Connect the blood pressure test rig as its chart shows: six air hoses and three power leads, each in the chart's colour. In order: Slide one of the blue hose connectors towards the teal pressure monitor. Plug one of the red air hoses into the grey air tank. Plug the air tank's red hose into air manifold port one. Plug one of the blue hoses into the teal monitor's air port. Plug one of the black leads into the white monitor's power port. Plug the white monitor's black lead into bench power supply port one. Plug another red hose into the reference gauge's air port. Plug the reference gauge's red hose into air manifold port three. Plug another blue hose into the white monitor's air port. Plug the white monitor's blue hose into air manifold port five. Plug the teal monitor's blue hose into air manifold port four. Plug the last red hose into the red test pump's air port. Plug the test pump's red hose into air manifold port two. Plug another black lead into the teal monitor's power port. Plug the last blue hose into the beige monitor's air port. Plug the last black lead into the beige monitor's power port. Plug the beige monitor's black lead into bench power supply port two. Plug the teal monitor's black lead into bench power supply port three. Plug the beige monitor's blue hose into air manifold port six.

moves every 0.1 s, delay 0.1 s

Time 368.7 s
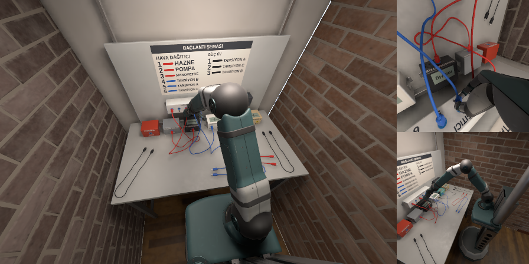C550 R490658427533547582416554503001t514536624i515560626m506545563e519559321 E493550

R499501502498500499500
R500500503496499498500
R500498504495499497500
R501496506494499496500
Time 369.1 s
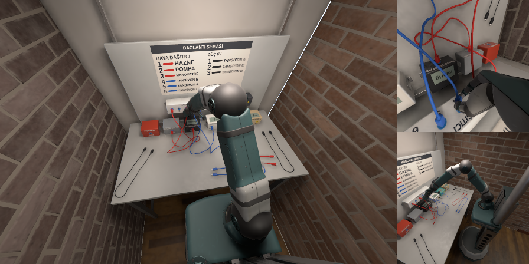C550 R490658428534549580417556500001t515537624i515560626m506545563e518560322 E493550

R501496507493499496500
R501497506
R501498504499500499500
hold
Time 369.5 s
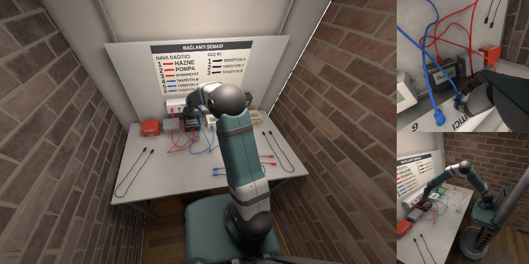C550 R490657429535554577420560494001t516537624i515560626m506545563e518561323 E493550

R501500503500500500500
hold
hold
R501499502
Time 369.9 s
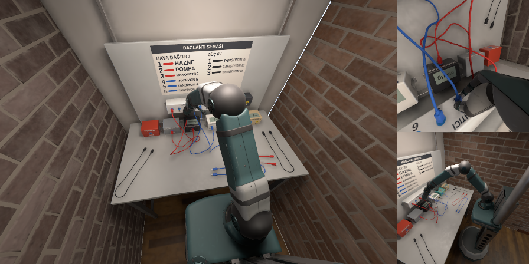C550 R491657429535554577420560494001t516537624i515560626m506545563e518561323 E493550

Rt501515495i503483494
R501499505499501500500t503527488i505472487m500500502
R501498508497503501500t505537480i508462478m500500501
R501498510t505537480
